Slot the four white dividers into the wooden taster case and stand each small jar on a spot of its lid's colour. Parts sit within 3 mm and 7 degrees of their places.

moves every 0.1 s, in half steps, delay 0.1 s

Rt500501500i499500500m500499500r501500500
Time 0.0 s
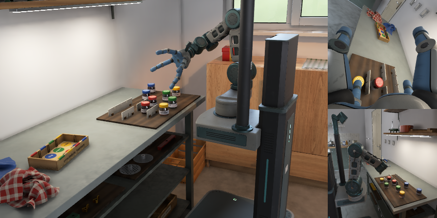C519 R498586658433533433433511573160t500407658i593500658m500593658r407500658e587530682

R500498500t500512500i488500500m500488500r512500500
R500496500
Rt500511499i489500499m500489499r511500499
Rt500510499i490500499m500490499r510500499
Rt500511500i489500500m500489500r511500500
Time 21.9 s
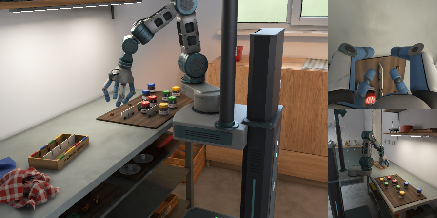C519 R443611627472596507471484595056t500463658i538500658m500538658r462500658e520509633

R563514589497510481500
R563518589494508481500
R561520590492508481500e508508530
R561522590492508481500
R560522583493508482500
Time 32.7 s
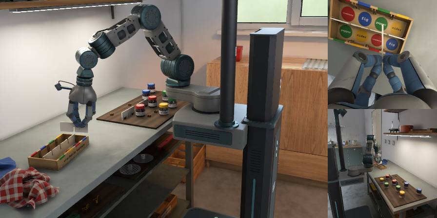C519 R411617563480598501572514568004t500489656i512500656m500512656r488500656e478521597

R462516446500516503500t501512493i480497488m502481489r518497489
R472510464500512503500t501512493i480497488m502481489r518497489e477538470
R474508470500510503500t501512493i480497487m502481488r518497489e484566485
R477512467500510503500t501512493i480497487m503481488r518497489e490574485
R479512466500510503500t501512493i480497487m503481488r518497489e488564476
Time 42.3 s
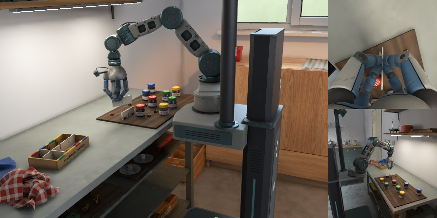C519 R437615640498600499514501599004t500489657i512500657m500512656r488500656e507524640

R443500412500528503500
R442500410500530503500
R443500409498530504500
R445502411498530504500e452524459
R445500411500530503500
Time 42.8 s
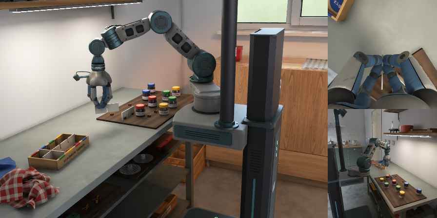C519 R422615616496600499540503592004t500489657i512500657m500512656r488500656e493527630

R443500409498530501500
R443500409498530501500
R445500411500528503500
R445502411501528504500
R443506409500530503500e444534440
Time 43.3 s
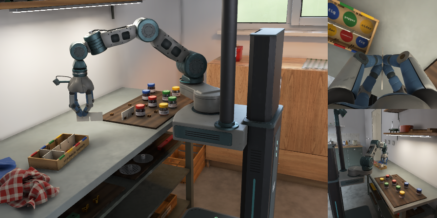C519 R407615591495600500563504577004t500489657i512500657m500512656r488500656e478534617

R443514412500530503500e445544439
R444520413500528503500
R447522414500528503500
R447524416501526504500
R456522430501522504500
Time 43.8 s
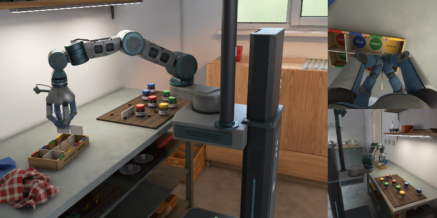C519 R392619568494600501582504557004t500489657i512500657m500512656r488500656e463544599

R469516448500516503500
R482508473500510503500
R492502491
hold
hold
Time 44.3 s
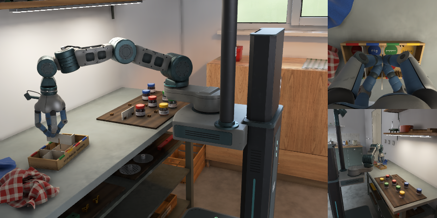C519 R386622558492600502587506549004t500489657i512500657m500512656r488500656e455550588

hold
hold
R498506501499498498500
R498510501
R501514502499498498500
R506514500
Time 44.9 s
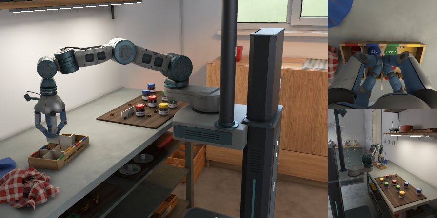C519 R386624558493600502587506549004t500489657i512500657m500512656r488500656e455551589

R503516500500500497500
R499518498499500496500e489520499
R497518497498500494500i479499487m501481488r518499489e488546505
R497516503498500494500i479499487m501481488r518499489e488566508
R491514502498500494500i479499487m501481488r518499489
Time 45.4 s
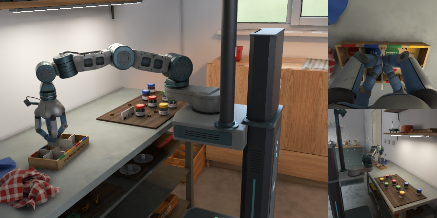C519 R386628558496600501587503550004t500489657i512500657m500512656r488500656e453556589

R493516501499500493500i479499487m501481488r519499488
R498522501498500494500i479499487m501481489r518499489
R503530503t500512493i482499489m501483490r516499490
R503524503t500505497i492500496m501493496r507500496
Rt500499500i501500500m500501500r499500500
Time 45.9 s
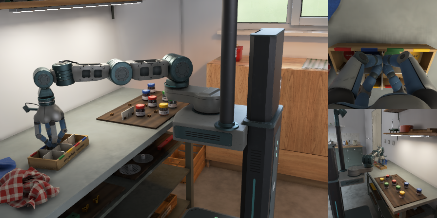C519 R386634558500600500587500550004t500489657i512500657m500512656r488500656e450572589

Rt500497500i503500500m500503500r497500500
Rt500496500i505500500m500504500r496500500
Rt500496500m500504500r496500500
Rm500503500
Rt500498500m500501500r499500500
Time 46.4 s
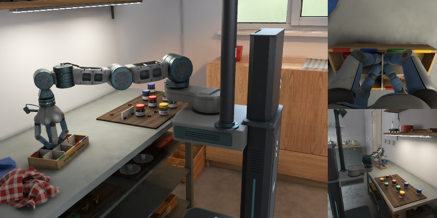C519 R386635558500600500587500550014t500484657i517500657m500517657r483500656e450577589

Rt500498500m500501500r499500500
Ri501500501m500501501r499500501
Rm500502501
Rr499500501
hold
R500498500500500500500r499500500
R500480500
R503458500501500502500t500498500i502500499m500502500r498500500
R507428505503498503500e518402490
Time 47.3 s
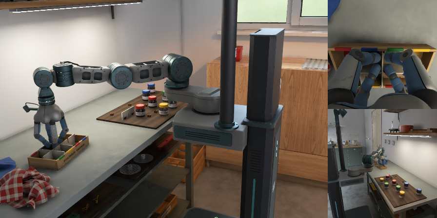C519 R386632558500600500587500550018t500482657i519500658m500519657r481500657e450576589

R513408515504494507500i502500500
R526420533506486513500
R541450557510478521500
R548474569511474525500
R551486572511472525500
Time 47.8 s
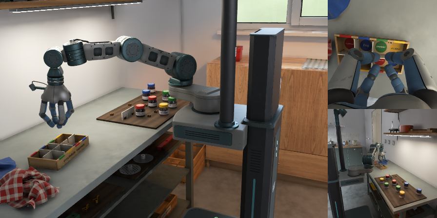C519 R392614567487599504579508560022t500480657i521500658m500521657r480500657e462549593

R550492571509472526500
R550492568508472525500
R553492571507470523500
R554494575507468520500
R557494583510468515500
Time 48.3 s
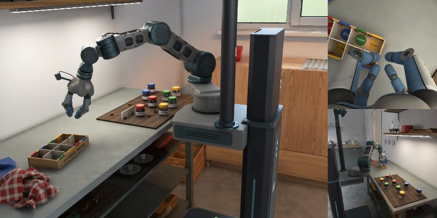C519 R404612587463593505557519580022t500480657i521500658m500521657r480500657e489537610

R560494588513466510500
R560496588517466504500e569452547
R560498591520468499500e555454543
R560502591520468493500
R561504593519470492500
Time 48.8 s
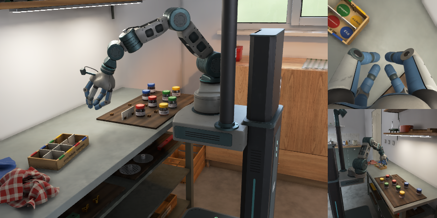C519 R419610610455589505528509596022t500480657i521500658m500521657r480500657e511525623

R562508594513470491500
R561514596507468489500
R561518596500466484500
R558520595494468481500
R554524591492468478500
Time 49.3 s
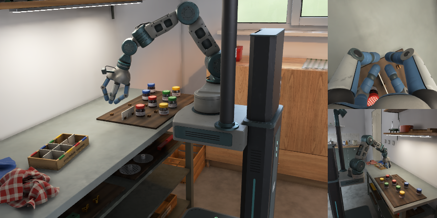C519 R436614636463593500499500600022t500480657i521500658m500521657r480500657e523519634

R552526585490470477500
R549526582490470477500e487526553
R546524579492472478500
R539520564494478481500
R526514543497484484500
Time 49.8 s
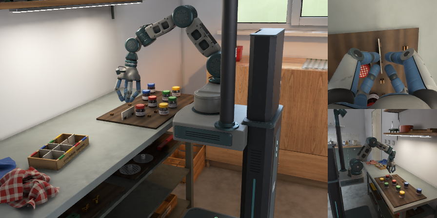C519 R450620658485598485473510596022t500480657i521500658m500521657r480500657e521523648

R514508522498490491500
hold
hold
R499500498
hold
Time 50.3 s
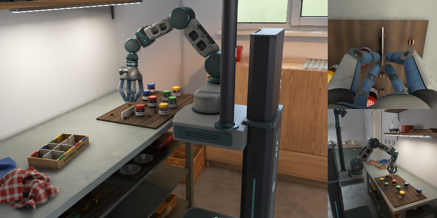C519 R452622662491598483468513594022t500480657i521500658m500521657r480500657e519526653

hold
R498514501
R498528501502502499500
R498540501
R500544500t500504501i495500500m500495500r505500500
R500540500500500500500
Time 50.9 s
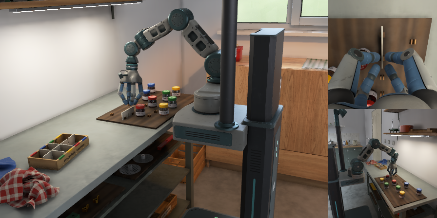C519 R452627662491598484469513594022t500480657i521500658m500521657r480500657e517527653

R500530500t500504500i494500500m500495500r505500500
R500516500t500506500i494500500m500495500r505500500
R501504502500500500500t500506500i494500500m500495500r505500500
Rt500505500i494500500m500495500r505500500
R500500500t500503498i494500497m500495498r505500498
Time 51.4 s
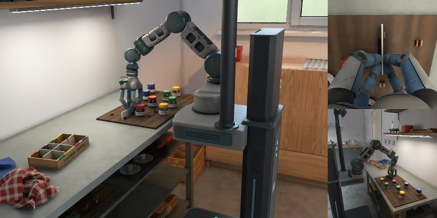C519 R452634662492598483468513594009t500486658i514500658m500514658r486500658e514530654

Rt500508494i486500491m500487492r513500492
Rt500513491i479500486m500479487r521500487
R500496500t500514491i478500485m500478486r521500486
R500478500i479500487m500480487
R497454497t500513493
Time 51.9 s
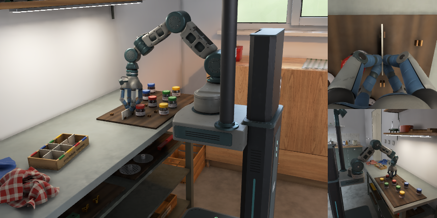C519 R452633662492598483468513594004t500488656i511500657m500512657r488500657e514530654

R493430485500506500500
R484418469500514500500e523476478
R471436441497524500500
R459464422497532500500
R453488411498536501500
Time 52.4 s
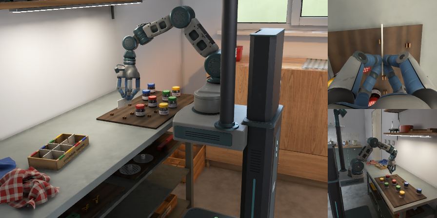C519 R449617655489598484478513597004t500488656i511500657m500512657r489500656e519524649

R452496410498538501500
R455500410498538501500
R452500410500538503500
R452500410500538503500
R453500411498538504500e471512459
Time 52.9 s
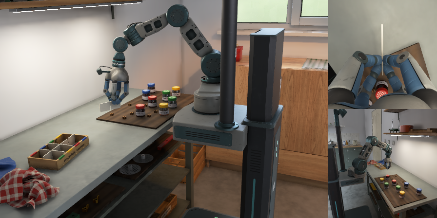C519 R436615631484598488512515598004t500488656i511500657m500512657r489500656e512522639

R453502411497538503500
R455500410500538503500
R453500408500538503500
R453502408500538503500
R453506411500538503500
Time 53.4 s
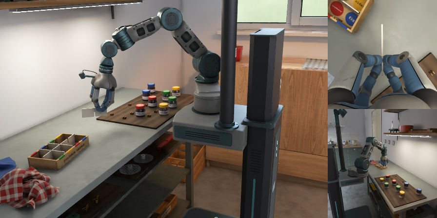C519 R424616607478597493545516588004t500488656i511500657m500512657r489500656e503525627

R453514411500536503500
R452520410501538504500
R453524411501538504500e444540432
R453526411500536503500e444548432
R458524417500534503500
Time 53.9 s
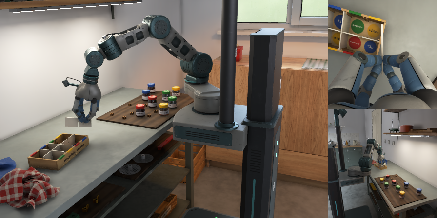C519 R411619583476597502573517567004t500488656i511500657m500512657r489500656e488532611

R465520435501528504500
R477512454501518504500
R489506478500510503500
hold
hold
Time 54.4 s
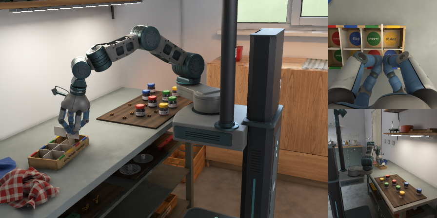C519 R403624568475596507585519549004t500488656i511500657m500512657r489500656e478540598

hold
R500504503502500499500
R500510503t500512494m500480487
R503514500502500499500
R506514500
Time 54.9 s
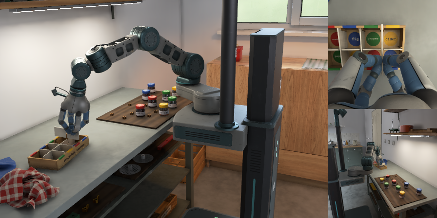C519 R403625568475597508585518549004t500488656i511500657m500512656r489500656e478541598

R504516499500500497500
R500518500499500496500
R496520501498500491500
R494522502497500487500
R496528501
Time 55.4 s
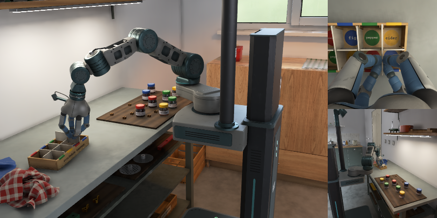C519 R404629568479597508586515549004t500488656i511500657m500512656r489500656e476543598

R498530501t500509495i484500491m500485491r516500491
R501518502t500503498i494500497m500495497r505500497
Rt500499500i501500500m500501500r499500500
Rt500497500i503500500m500503500r497500500
R498502501499500498500t500496500i504500500m500504500r496500500
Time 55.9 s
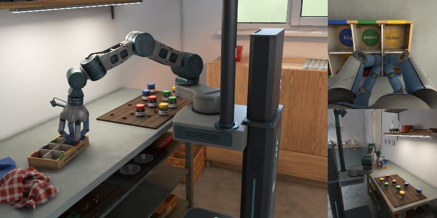C519 R403635568482598507586512549007t500487657i513500657m500513657r487500657e473546597

hold
Rt500497500i503500500r497500500
Rt500499500
Ri502500500m500501500
Rt500499500m500502500r499500500
hold
Rt500499501m500502501r499500501
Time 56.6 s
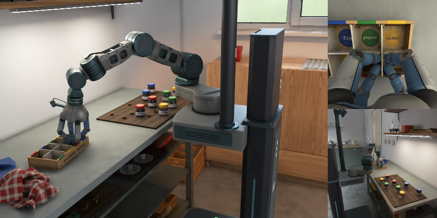C519 R403635568483598506587512549016t500482657i518500657m500518657r482500657e472546598

Rt500499501i501500500
R500496500
R500476500
R501452502
R505426506501496502500
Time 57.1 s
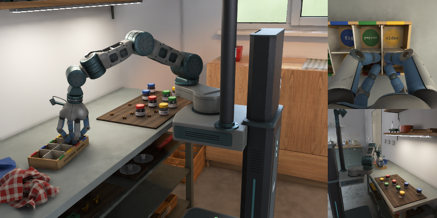C519 R403632568483598506587512549019t500481658i519500657m500519658r481500658e473545598

R512410514503492503500t500494500i506500500m500505500r494500500
R527424535508482506500t500482500i518500500m500517500r482500500
R541452554511472509500t500482500i518500500m500518500r481500500
R549476566512466511500
R549486566512466511500
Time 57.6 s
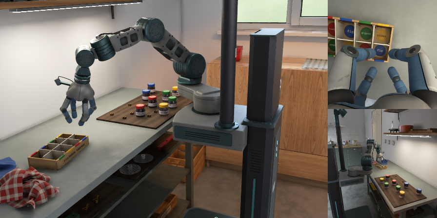C519 R409614577476597508577514563050t500465658i534500657m500534658r466500658e483533604

R550492565510466512500e579466546
R550492565509466511500i501500500e580468547
R550492568508464509500e578468549
R549494566508464509500
R551494569508464506500
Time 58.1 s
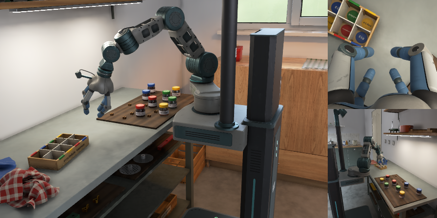C519 R422612595463593506550514585057t500462658i538500657m500538658r462500658e504523617

R553494571508464501500
R551496572511466491500
R548498572514468485500
R548502572513468484500
R550506571511468482500
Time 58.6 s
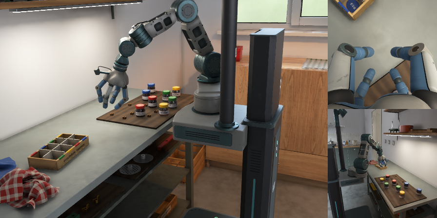C519 R436611614465594504520504598057t500462658i538500657m500538658r462500658e519516627

R551510572510468481500
R551512572507466484500
R550514573505466485500
R551514572504466483500
R551516572504466483500
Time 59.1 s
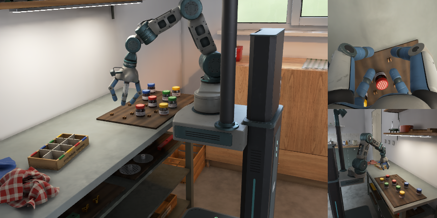C519 R450614634478598502489496599057t500462658i538500657m500538658r462500658e526514635

R548516572505466485500
R548516569504466486500e513508518
R547516565505468485500
R536510551505474490500
R521508534505482493500
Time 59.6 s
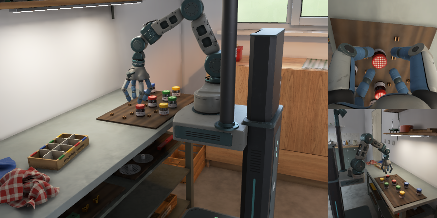C519 R463618652491600501459495591057t500462658i538500657m500538658r462500658e529515640

R511504517
R505502506500498497500
hold
hold
R499520498
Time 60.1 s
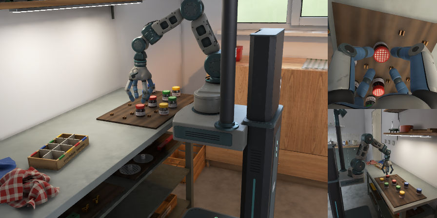C519 R465619655493600502453495588057t500462658i538500657m500538658r462500658e529515641

R497538497503500500500t500506500i494500500m500493500r507500500
R497544497t500502499i498500499m500497499r503500499
R499538498t500507498i490500497m500489497r511500497
R501524502t500505500i496500500m500494500r506500500
Rt500503501m500496501r504500501
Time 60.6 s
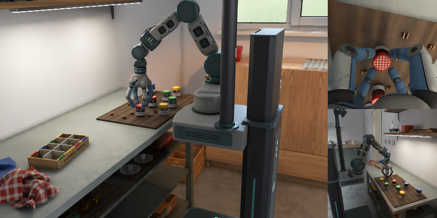C519 R465628655494600503453494588045t500467656i532500656m500531656r469500656e524518642

Rt500499501i502500502m500503501r497500501
Rt500503498i494500498m500493497r507500497
Rt500509496i485500494m500484493r516500493
Rt500516494i477500490m500476490r524500490
R499494498i479500491
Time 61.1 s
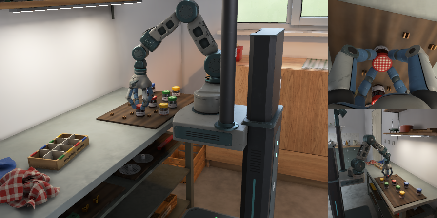C519 R465628655493600503453494588039t500470656i529500656m500528656r471500656e524518642

R499476498
R495452494
R485430479
R472420461
R454436437
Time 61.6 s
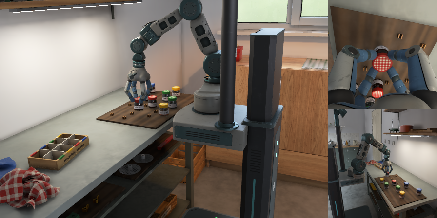C519 R462617652493600503453494588038t500471656i529500656m500528657r472500657e528515641

R442462420499500498500
R433484412
R430494409e441518474
R432500408
R435500408
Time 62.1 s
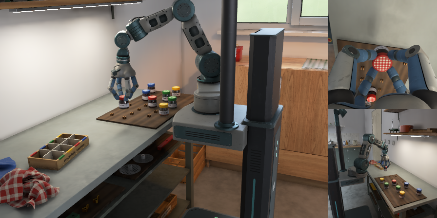C519 R446610630494600503453495588038t500471656i529500656m500528657r472500657e518516635

R432502408
R432500408
R433500410
R433500410
R433500410498498501500
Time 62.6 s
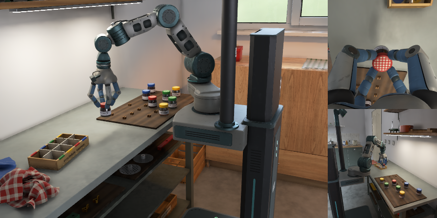C519 R429610605494600502453495588038t500471656i529500656m500528657r472500657e500521625

R432500408
R433500410e432536448
R433500410e432538442
R435498408e435538440
R434498407
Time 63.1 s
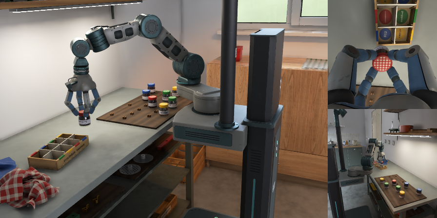C519 R411610581494600502453496588038t500471656i529500656m500528657r472500657e481530611

R433500410
R433502410
R432500408
R432500408500498503500
R435504411
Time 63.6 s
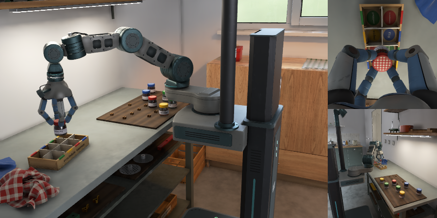C519 R393610556494600502453496588038t500471656i529500656m500528657r472500657e462540591

R439508416
R452508431
R467508452
R485504479
R495500494
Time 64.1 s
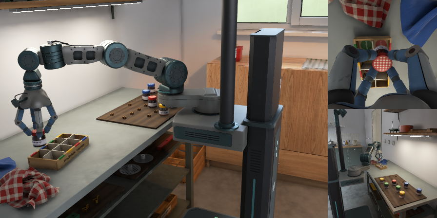C519 R380612538494600502452496588038t500471656i529500656m500528657r472500657e450550568

hold
R500498500
R501502502
R501514504
R501528504
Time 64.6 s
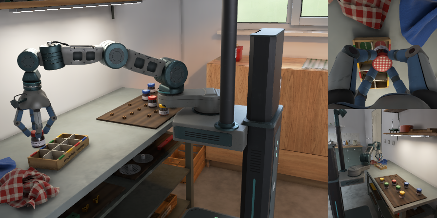C519 R380613538493600502452495588038t500471656i529500656m500528657r472500657e449550567

R498540504503500500500
R500546503
R502550499
R500546503
R500536503
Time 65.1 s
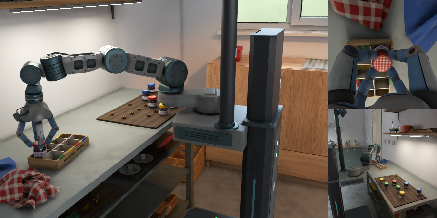C519 R380625538493600503452494588038t500471656i529500656m500528657r472500657e449555568

R502526499t500510496i485500494m500483493r517500493
R500514500t500503499i495500498m500494498r506500498
Rt500499500i501500500m500501500r499500500
Rt500497500i503500500m500503500r497500500
Rt500496500i504500500m500504500r496500500
hold
